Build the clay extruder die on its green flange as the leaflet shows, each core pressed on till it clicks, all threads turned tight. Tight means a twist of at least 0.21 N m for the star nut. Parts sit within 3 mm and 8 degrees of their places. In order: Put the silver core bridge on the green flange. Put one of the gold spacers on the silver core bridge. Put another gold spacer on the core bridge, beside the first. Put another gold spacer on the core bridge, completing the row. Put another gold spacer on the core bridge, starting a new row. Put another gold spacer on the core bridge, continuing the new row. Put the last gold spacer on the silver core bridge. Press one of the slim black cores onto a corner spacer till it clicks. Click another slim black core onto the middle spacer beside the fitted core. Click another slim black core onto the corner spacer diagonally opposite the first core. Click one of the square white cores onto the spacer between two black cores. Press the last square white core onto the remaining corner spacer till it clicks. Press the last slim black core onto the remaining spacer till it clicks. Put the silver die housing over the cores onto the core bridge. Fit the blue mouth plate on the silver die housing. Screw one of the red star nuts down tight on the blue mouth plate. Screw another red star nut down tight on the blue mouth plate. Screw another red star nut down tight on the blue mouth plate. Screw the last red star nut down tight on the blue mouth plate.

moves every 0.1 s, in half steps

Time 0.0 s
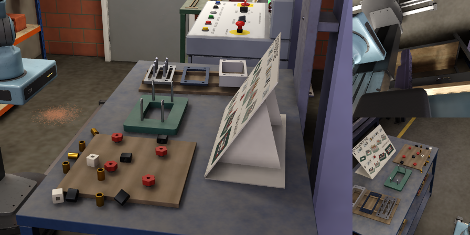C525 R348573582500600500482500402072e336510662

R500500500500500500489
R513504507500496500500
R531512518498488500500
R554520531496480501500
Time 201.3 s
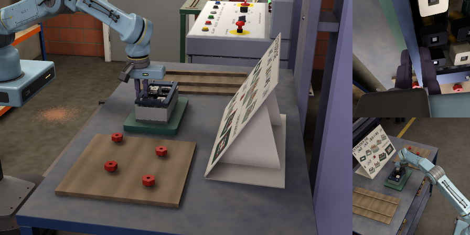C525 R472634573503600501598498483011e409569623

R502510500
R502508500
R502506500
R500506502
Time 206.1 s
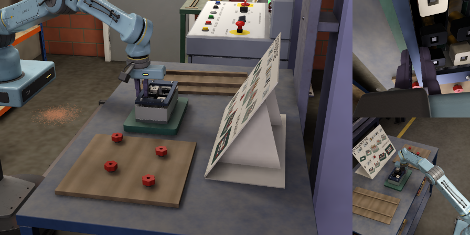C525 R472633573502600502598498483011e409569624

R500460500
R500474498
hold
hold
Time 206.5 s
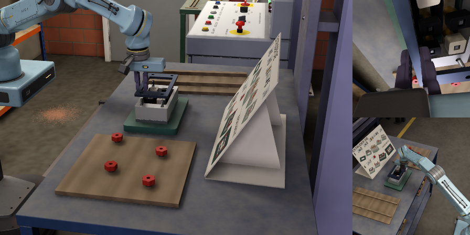C525 R472628573502600501598498483011e408568624

hold
hold
R500506502
R500516502
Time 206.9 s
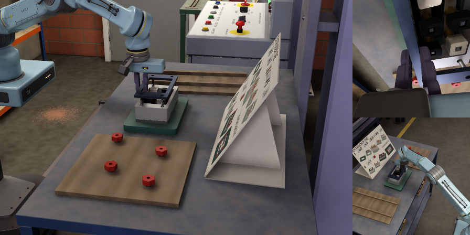C525 R472630573502600501598498483011e408568624

R502520500
R502516500
R500508500
hold
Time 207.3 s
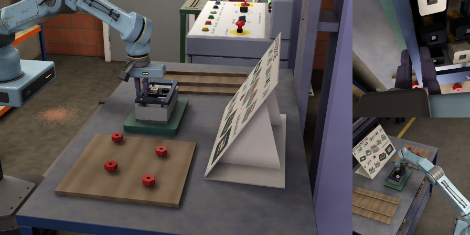C525 R472633573502600501598498483011e409569624

hold
R500504500
R500510500
R500512500
R500514500
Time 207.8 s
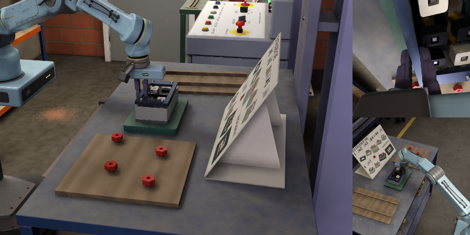C525 R472634573503600501598498483011e409569624

hold
hold
hold
R502510499
R502508499
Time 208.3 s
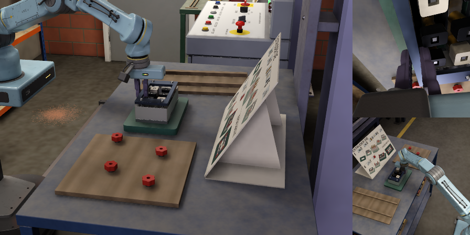C525 R472634573503600501598498483011e409569624

R502506500
hold
R500506500
R499506498
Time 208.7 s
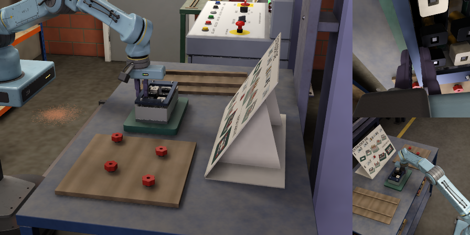C525 R472634573503600501598498483011e409569624

hold
R498506500
R500506500
hold
R500510500
R500514500
